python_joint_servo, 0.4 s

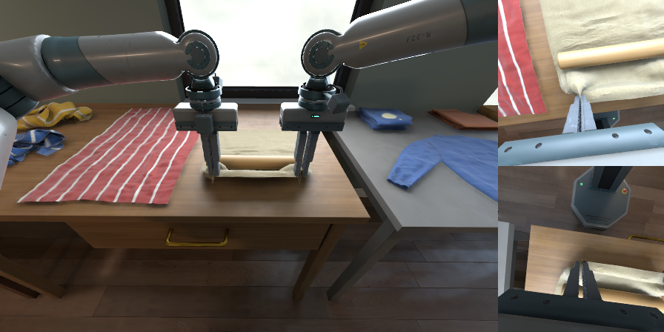R joints 132 29 -121 112 -53 74 66, 501 -133 876, -9 0 -100, 1 100 0, 8. L joints 110 29 -91 109 114 -94 -99, 503 90 876, -9 0 -100, -1 -100 0, 3. Torso joints 462. Base. Head 0 40. Camera 140 0 1196, 76 0 -65, 0 -100 0
right.servo_j([2.302, 0.509, -2.106, 1.949, -0.925, 1.291, 1.155])
right.gripper.move(0.008)
left.servo_j([1.915, 0.502, -1.581, 1.906, 1.994, -1.632, -1.731])
left.gripper.move(0.003)
torso.move(0.462)
base.move(0.000, 0.000, 0.000)
head.move(0.001, 0.699)

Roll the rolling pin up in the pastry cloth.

right.servo_j([2.231, 0.457, -2.086, 1.697, -0.832, 1.449, 0.995])
right.gripper.move(0.004)
left.servo_j([1.896, 0.442, -1.580, 1.651, 2.062, -1.740, -1.898])
left.gripper.move(0.005)
head.move(0.002, 0.699)
